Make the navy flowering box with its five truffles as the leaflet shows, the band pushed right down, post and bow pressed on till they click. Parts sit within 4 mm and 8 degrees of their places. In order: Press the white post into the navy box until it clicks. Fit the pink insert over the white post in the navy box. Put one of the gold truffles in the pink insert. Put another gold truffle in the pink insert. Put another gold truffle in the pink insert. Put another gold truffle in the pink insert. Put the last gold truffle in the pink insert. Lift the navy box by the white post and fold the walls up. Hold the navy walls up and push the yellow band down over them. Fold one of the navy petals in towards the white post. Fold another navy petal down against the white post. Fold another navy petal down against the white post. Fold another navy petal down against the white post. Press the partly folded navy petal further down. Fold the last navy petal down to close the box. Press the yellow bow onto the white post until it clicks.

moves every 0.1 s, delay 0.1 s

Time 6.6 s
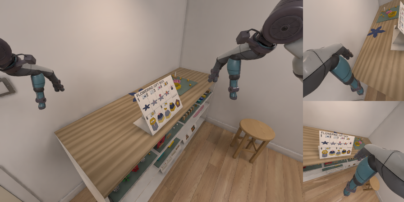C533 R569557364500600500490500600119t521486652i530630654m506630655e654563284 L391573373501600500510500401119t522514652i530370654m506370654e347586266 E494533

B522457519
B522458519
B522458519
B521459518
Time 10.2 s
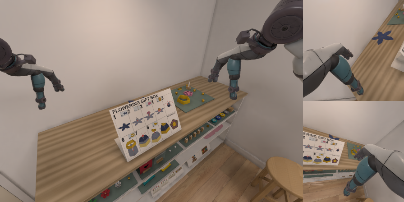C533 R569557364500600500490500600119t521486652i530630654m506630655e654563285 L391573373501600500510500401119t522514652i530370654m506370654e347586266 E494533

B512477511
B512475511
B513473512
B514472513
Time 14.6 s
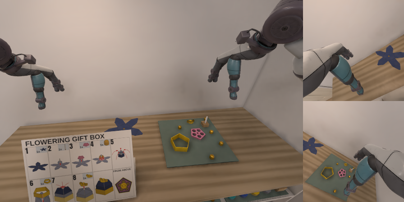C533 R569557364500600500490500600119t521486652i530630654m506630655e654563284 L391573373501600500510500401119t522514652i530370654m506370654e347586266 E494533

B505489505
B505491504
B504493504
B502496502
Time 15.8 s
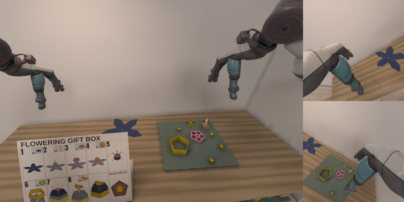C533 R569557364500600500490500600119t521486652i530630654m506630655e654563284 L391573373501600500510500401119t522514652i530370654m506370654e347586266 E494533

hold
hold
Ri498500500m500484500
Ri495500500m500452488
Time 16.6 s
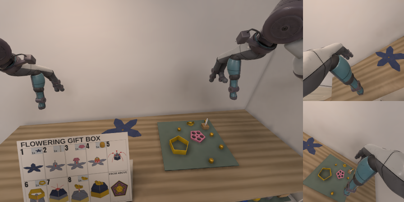C533 R569557364500600500490500600088t521486652i523629653m507561617e654563284 L391573373501600500510500401119t522514652i530370654m506370654e347586266 E494533

Rm500499493
hold
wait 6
R498501500500500501500
R495502499499500503500
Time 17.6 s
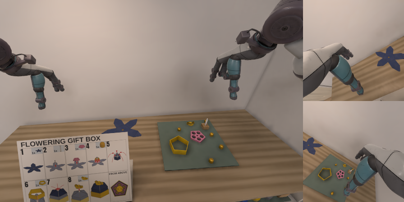C533 R569557364500600500490500600085t521486652i522629653m508555593e654563284 L391573373501600500510500401119t522514652i530370654m506370654e347586266 E494533

R491504499498500506500
R488504499497500508500
R484505498496500511500e501502498
R481506496494500513500e502502497
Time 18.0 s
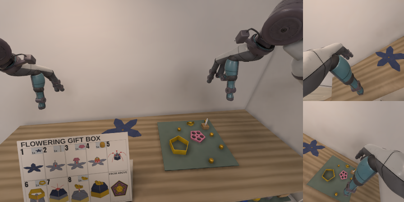C533 R565559363493600498490501600085t521486652i522629653m508555593e654564284 L391573373501600500510500401119t522514652i530370654m506370654e347586266 E494533

R477506495493501516500e502504496
R474505494492501518500e500506497
R471503493490502521500e501507496
R470501492488503523500e502508495
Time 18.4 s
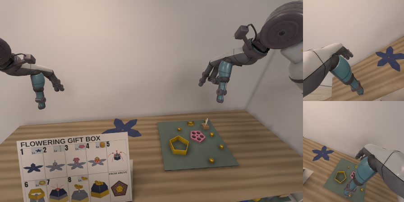C533 R555561361473596489490508599085t521486652i522629653m508555593e654566284 L391573373501600500510500401119t522514652i530370654m506370654e347586266 E494533

R468499492486504526500e501509495
R468494492484505528500e501509494
R468490492481506530500e502509493
R471485492478507531500e502510493
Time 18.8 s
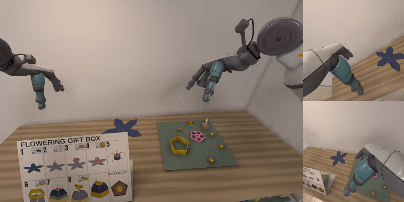C533 R541559357443578475489523597085t521486652i522629653m508555593e654569282 L391573373501600500510500401119t522514652i530370654m506370654e347586266 E494533

R473481495475508533500e502511493
R477476499472509534500e502511492
R483472504469510535500e502511491
R490468509466511536500e502512490
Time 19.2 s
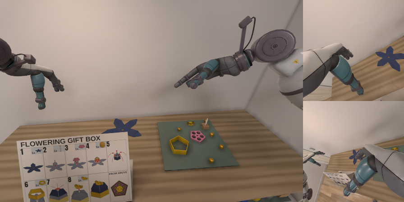C533 R528550355414536464484547587085t521486652i522629653m508555593e654573280 L391573373501600500510500401119t522514652i530370654m506370654e347586266 E494533

R497469516463512536500e502513490
R505469524461513537500e502512490
R513472532458513537500e502512489
R522478539456513538500e502513489
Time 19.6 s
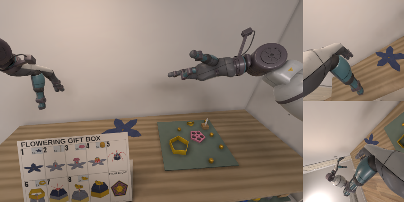C533 R526535361406474476465572561085t521486652i522629653m508555593e655578277 L391573373501600500510500401119t522514652i530370654m506370654e347586266 E494533

R530485546454512538500e502512489
R537496551452512539500e502513489
R543504554452512539500e501512489
R544516554452512539500e501511490
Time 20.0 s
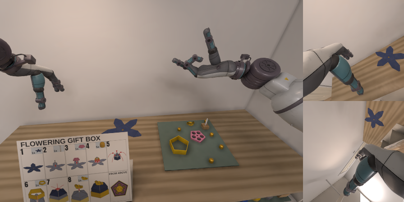C533 R538526380433429522433571523085t521486652i522629653m508555593e656582273 L391572373501600500510500401119t522514652i530370654m506370654e347586266 E494533

R541522551454512538500e499509494
R534527546457511536500e498506499
R526531540459511534500
R518537534460511531500
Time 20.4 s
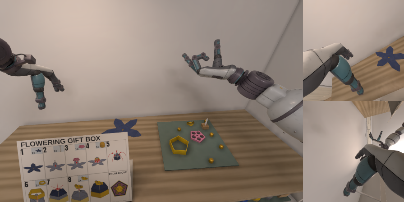C533 R556533403477436574406534500085t521486652i522629653m508555593e655585270 L391573373501600500510500401119t522514652i530370654m506370654e347586266 E494533

R512543527460511529500
R508550520461510526500e496500507
R504557512461510524500e496501507
R499561504460509522500e496500508
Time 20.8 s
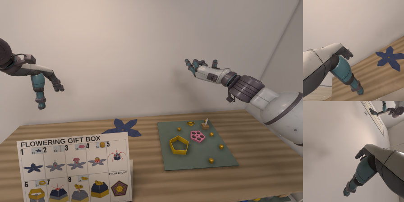C533 R564552416508481598400494507085t521486652i522629653m508555593e654586273 L391573373501600500510500401119t522514652i530370654m506370654e347586266 E494533

R495562496460509520500e497498508
R493561488462509517500e497497508
R494558483463509515500
R499552481464510514500
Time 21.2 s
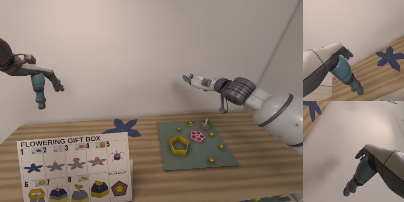C533 R564576416517531594406476525085t521486652i522629653m508555593e652586276 L391573373501600500510500401119t522514652i530370654m506370654e347586266 E494533

R506541483467512514500
R515533487469514513500
R523524491472516513500
R528514495475518513500e497500504
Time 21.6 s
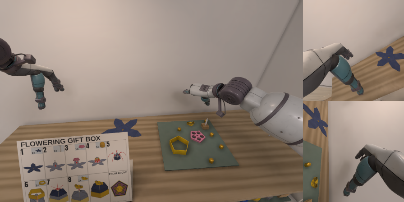C533 R565599407519576562419476554085t521486652i522629653m508555593e652586278 L391573373501600500510500401119t522514652i530370654m506370654e347586266 E494533

R530510496477519512500e497503503
R529506497480518511500e497503504
R527503497482517510500e498501503
R524501497484515510500e498501503
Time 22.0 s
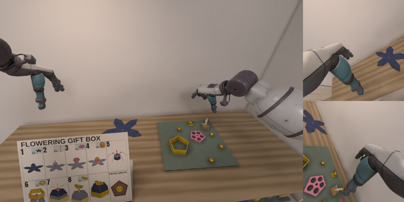C533 R576605403514594530440484578085t521486652i522629653m508555593e651586279 L391573373501600500510500401119t522514652i530370654m506370654e347586266 E494533

R521499497486513509500e498500502
R518501496488511507500e499501502
R514498496491509505500e499500502
R511500496492508504500
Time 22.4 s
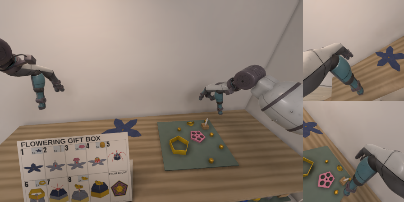C533 R585605401505599509457494590085t521486652i522629653m508555593e650586280 L391573373501600500510500401119t522514652i530370654m506370654e347586266 E494533

R507499497494506503500
R505499498496503502500
hold
hold
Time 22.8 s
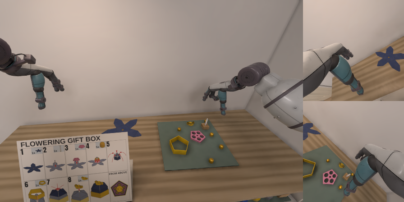C533 R588605399500600500465500594085t521486652i522629653m508555593e650586280 L391573373501600500510500401119t522514652i530370654m506370654e347586266 E494533

hold
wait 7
R502505504t500501500i500495501
R504512508t500504501i500489502
R507523516500501500500t500507502i500486502
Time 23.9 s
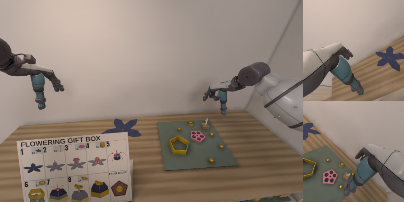C533 R588605399500600500464500593085t521486652i522628653m508555593e650586280 L391573373501600500510500401119t522514652i530370654m506370654e347586266 E494533

R510532522t500509501i500487501
R512541527t500511500i500488500
R513545527501500500500t500511500i500489500
R510544523t499510500i499489500
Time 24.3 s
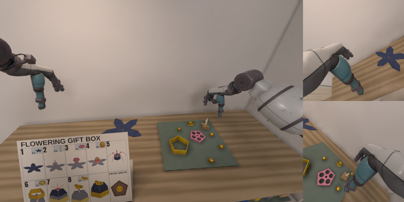C533 R591615406500600499465500594069t522495654i522613655m508555593e647590283 L391573373501600500510500401119t522514652i530370654m506370654e347586266 E494533

R508539516t500510500i500489500
R504528508t500511500i500489500
R502517503t500510500i500489500
R500507500t500510500i501489500
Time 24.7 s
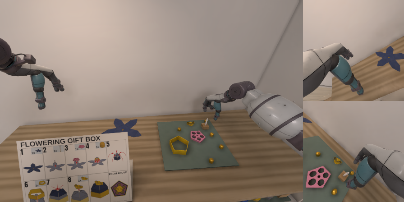C533 R595633414500600500465500594046t521509653i522597655m508555593e642596284 L391573373501600500510500401119t522514652i530370654m506370654e347586266 E494533

Rt500510500i501489500
Rt500510500i500495500
Rt500510500i500496500
Rt500511500
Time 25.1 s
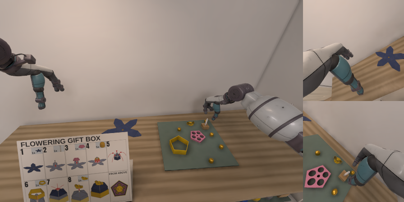C533 R595634414500600500465500594028t521521653i523585655m508554593e642597284 L391573373501600500510500401119t522514652i530370654m506370654e347586266 E494533

Rt501502499i501495499
Rt501511498i502486497m500500497
R500501500t500501500i500498500m500499500
R500504500t500504500i500499501m500500501
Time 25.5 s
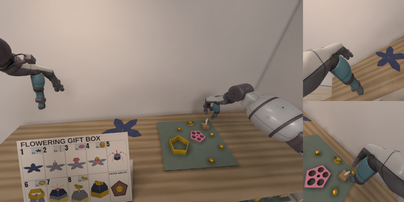C533 R595634414500600500465500594016t522530653i524579654m508554592e642597284 L391573373501600500510500401119t522514652i530370654m506370654e347586266 E494533

R500508500t499504501i499502502
R500514501t499503501i500498501
R500518501t499504500i500497500
R500520500t500502500
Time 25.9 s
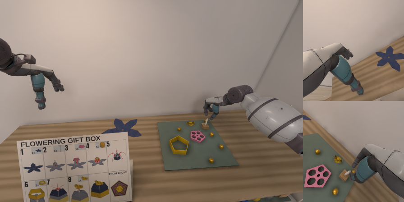C533 R596637414500600500465500594010t521536653i523578655m508554593e642598284 L391573373501600500510500401119t522514652i530370654m506370654e347586266 E494533

R500518500t501506499i501494499m500500498
R500514500t500502500i500498500m500500499
R500509500t500505500i500496500
R500504500i501497500m500500501
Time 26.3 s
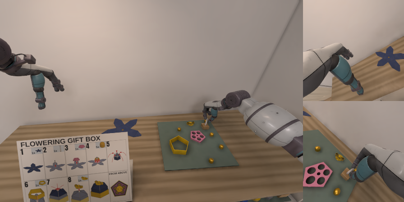C533 R595644414500600500465500594004t522539653i524574655m508555592e641601283 L391573373501600500510500401119t522514652i530370654m506370654e347586266 E494533

Rt500505500i501495500
Rt500505500i501496500
Rt500502499i500499499
Rt501507497i501493497m500500498
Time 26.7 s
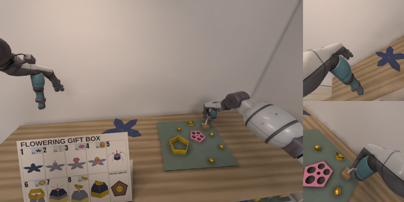C533 R595646414500600500465500594000t521543653i525571655m508554593e641601283 L391573373501600500510500401119t522514652i530370654m506370654e347586266 E494533

Rt502512495i502488495m500499496
Rt501514495i502486495
R500497500t501513496m500500496
R500493500m500500496
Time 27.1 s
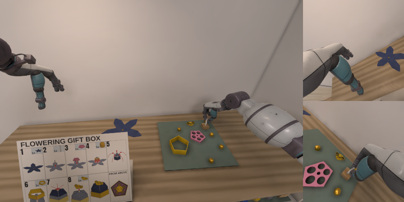C533 R595646414500600500465500594000t522545652i525569654m508554590e641601283 L391573373501600500510500401119t522514652i530370654m506370654e347586266 E494533

R497487500m500500496
R492483500m500500496
R479482500
R465484499t502513496m500500496
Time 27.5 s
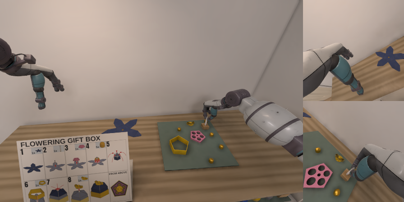C533 R594641414500600501465499594000t521545652i525569654m509554585e641600284 L391573373501600500510500401119t522514652i530370654m506370654e347586266 E494533

R449489498499499501500
R438494498m500500496e479509519
R431499498e474511521
R430500498t503513496m500501498e470513523
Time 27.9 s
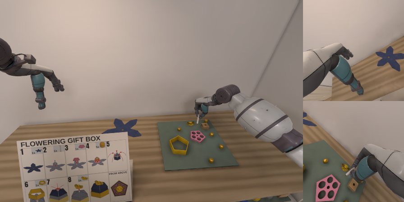C533 R576637414499600500465500594000t521545652i525569654m509554581e635602289 L391573373501600500510500401119t522514652i530370654m506370654e347586266 E494533

R430500498499500501500e467514523
R430500498e464514524
R430498499e462512524
R429500498e460511524
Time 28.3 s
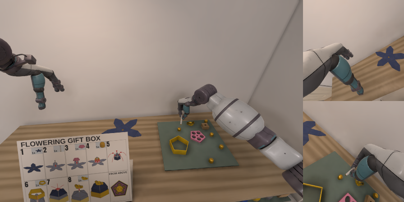C533 R551637414498600499465501594000t521545652i525569654m509555579e623608299 L391573373501600500510500401119t522514652i530370654m506370654e347586266 E494533

R429500498499500501500
R430499498
R430499498
R430499497
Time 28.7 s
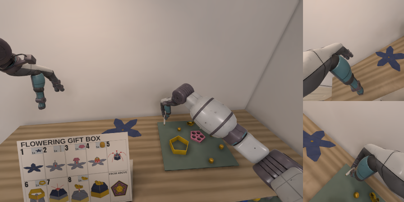C533 R519636413497600497465501594000t521545652i525569654m509555579e606612309 L391573373501600500510500401119t522514652i530370654m506370654e347586266 E494533

R429500497500500501500e451503520
R430499498
R430500498
R430500498500500501500
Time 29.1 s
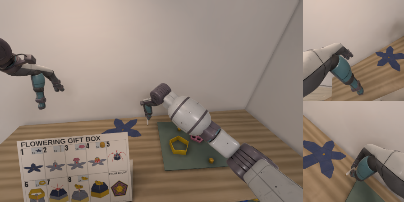C533 R491636413496600497465502594000t521545652i525569654m509555579e586613317 L391573373501600500510500401119t522514652i530370654m506370654e347586266 E494533

R432501498
R434502498500500501500e449495511
R444507498
R457511498500500500500
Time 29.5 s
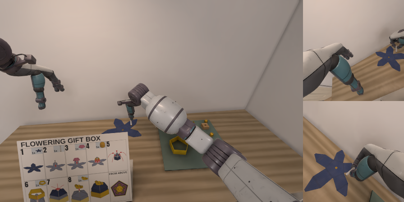C533 R464637412496600496465502594000t521545652i525569654m509555579e564613322 L391573373501600500510500401119t522514652i530370654m506370654e347586266 E494533

R474514499
R488512500
R498509500
hold
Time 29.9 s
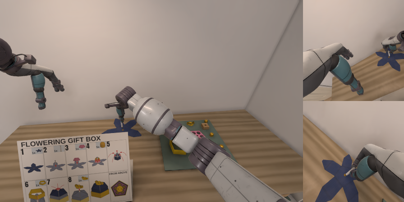C533 R451641412496600495465503594000t521545652i525569654m509555579e554613323 L391573373501600500510500401119t522514652i530370654m506370654e347586266 E494533

R500500500
hold
hold
R500502500
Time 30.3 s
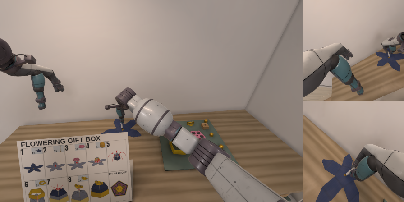C533 R451642412496600496465502594000t521545652i525569654m509555579e553613323 L391573373501600500510500401119t522514652i530370654m506370654e347586266 E494533

R500506501502500501500
R500510501504500501500
R500513501505500501500
R500512501504500500500t503514496i502486495m500501500
